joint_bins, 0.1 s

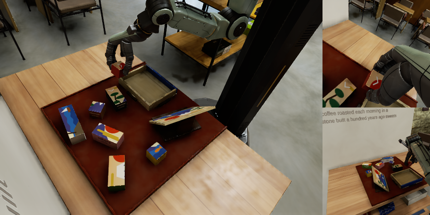R joints -13 6 107 -23 -87 70, 599 56 100, 16 24 -96, 57 -81 -11, 39, tips 19 24 149, 31 82 150, 8 83 150, -14 51 68. Torso joints 670. Base. Camera 667 674 591, -26 -61 -75, -96 28 10

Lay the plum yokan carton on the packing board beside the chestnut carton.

130 142 112 134 128 124 54 128 128 128 128 128 128 128 128 128 128 128 128 128 128 128 128
